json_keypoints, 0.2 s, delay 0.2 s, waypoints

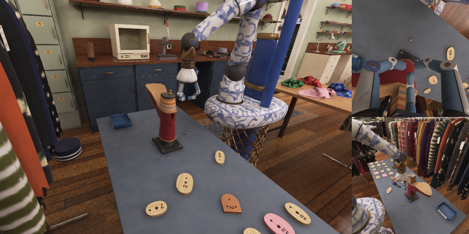R 400 45 965, 1 1 -100, 0 100 1, 20, tips 0 -18 133, 16 9 132, -15 9 132. Base. Camera 803 688 1257, -43 -78 -46, -88 47 4
{"arm": {"points": [399.1, 44.2, 1084.8, 400.2, 25.2, 964.7, 400.3, 64.9, 965.0], "thumb": [0.0, -18.4, 132.8], "index": [15.6, 8.6, 132.5], "middle": [-15.0, 8.7, 132.3]}, "base": [0.0, 0.0, 0.000]}

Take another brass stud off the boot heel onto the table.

{"arm": {"points": [462.1, 63.5, 1161.5, 462.1, 44.1, 1041.5, 462.1, 82.9, 1041.5], "thumb": [0.0, -18.1, 132.4], "index": [14.8, 8.2, 131.5], "middle": [-15.2, 8.8, 132.5]}}
